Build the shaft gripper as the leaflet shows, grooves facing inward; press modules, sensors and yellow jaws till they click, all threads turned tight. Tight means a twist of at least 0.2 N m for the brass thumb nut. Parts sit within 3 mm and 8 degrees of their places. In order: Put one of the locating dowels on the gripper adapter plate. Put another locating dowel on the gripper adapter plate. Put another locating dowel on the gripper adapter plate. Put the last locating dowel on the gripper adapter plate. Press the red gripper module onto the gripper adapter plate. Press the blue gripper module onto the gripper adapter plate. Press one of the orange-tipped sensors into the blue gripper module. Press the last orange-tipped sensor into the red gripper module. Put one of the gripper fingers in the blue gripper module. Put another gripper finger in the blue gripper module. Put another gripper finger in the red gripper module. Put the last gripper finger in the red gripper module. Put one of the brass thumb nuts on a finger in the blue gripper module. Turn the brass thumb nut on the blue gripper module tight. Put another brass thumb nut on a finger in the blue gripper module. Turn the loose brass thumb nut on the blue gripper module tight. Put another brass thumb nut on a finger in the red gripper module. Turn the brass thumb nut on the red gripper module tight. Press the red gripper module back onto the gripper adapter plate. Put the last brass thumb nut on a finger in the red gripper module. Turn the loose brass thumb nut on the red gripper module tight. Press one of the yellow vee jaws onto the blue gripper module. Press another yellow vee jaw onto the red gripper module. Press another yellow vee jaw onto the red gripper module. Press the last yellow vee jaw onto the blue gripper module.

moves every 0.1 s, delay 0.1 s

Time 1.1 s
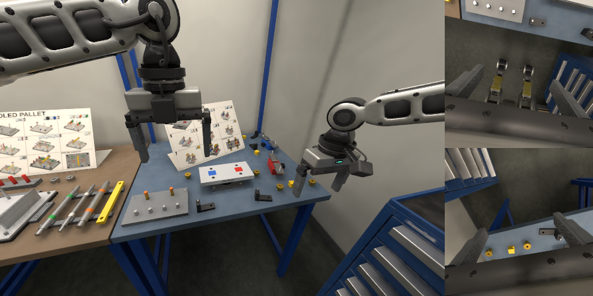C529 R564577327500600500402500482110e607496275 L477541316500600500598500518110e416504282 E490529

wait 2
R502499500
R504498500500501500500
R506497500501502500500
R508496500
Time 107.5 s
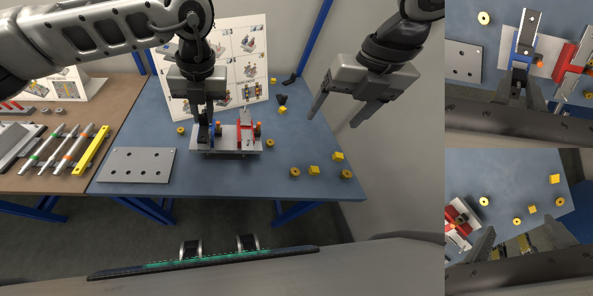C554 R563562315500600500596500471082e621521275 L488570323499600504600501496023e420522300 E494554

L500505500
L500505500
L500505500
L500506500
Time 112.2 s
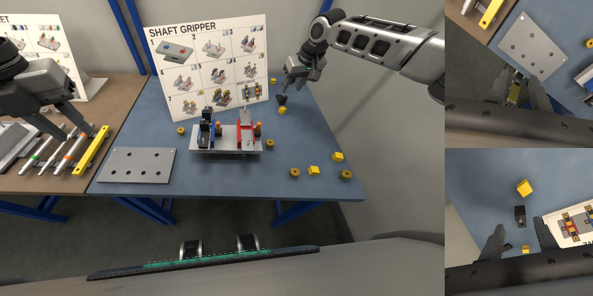C554 R566588384500597525400502492048e594531304 L423561302500600501589499545034e373524251 E494554

hold
R500500501
hold
R500501500 L500500500
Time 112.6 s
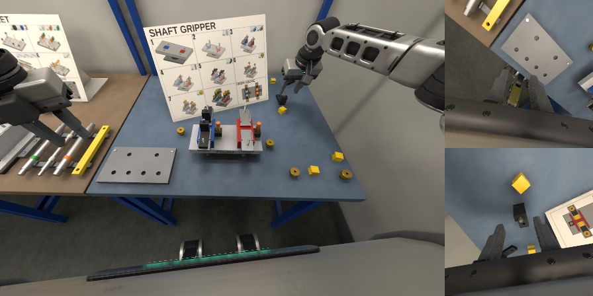C554 R566590385499596526400500497048e593531304 L421563302500600500589500546034e373524251 E494554

R499508502
R498515503499499500500
R498519503
R498518503
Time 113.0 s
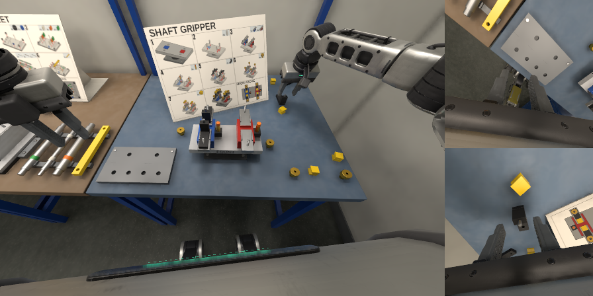C554 R565595386499597525400500496048e591534305 L421563302500600500589500546034e373524251 E494554

R499515502
R500511502
R500506501
hold
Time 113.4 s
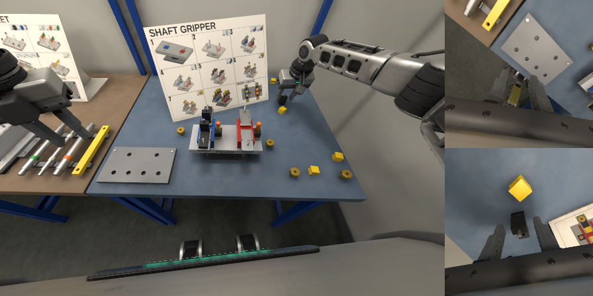C554 R565600387499597526400500496048e590536306 L421563302500600500589500546034e373524251 E494554

hold
R500500500500500500460
R500500500500500500460
R500500500500500500463
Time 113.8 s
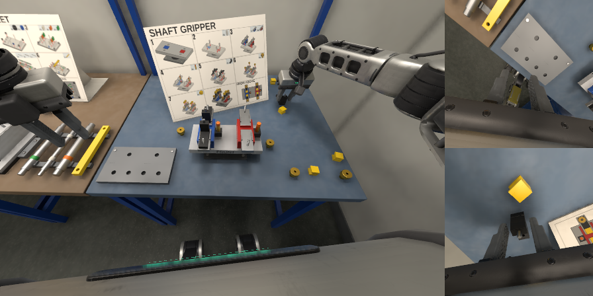C554 R565600387499597526400500496024e590536306 L421563302500600500589500546034e373524251 E494554

hold
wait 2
R497489497499495499500
R494477492498488497500
R487469483496476495500e508482497
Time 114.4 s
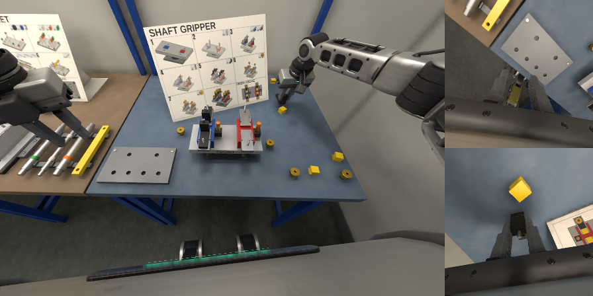C554 R564597386499597525400501491023e590536306 L421563302500600500589500546034e373524251 E494554

R480468475494465493500e508480496
R477469470493459492500e506482497
R475471468493456492500e503485499
R475473468493455493500e500486500
